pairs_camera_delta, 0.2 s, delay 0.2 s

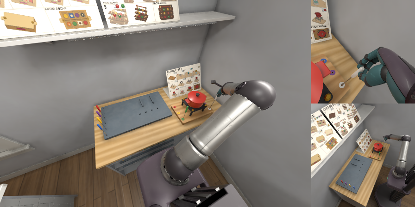R 525 -69 868, 2 52 85, 67 -64 38, 0, tips 14 39 123, 25 59 126, 6 49 124, -10 38 59, -22 40 52. Base. Camera 832, 0 -65 -76

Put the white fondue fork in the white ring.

position x=+0 y=+6 z=+8 rotation rx=+0.4 ry=+0.0 rz=+0.0 thumb thumb_x=+1 thumb_y=+6 thumb_z=-2 index index_x=-1 index_y=-6 index_z=-1 middle middle_x=+0 middle_y=+0 middle_z=-1 ring ring_x=+0 ring_y=+1 ring_z=+0 little little_x=+1 little_y=+0 little_z=+1 | base forward=+0 left=+0 turn_left=+0.0
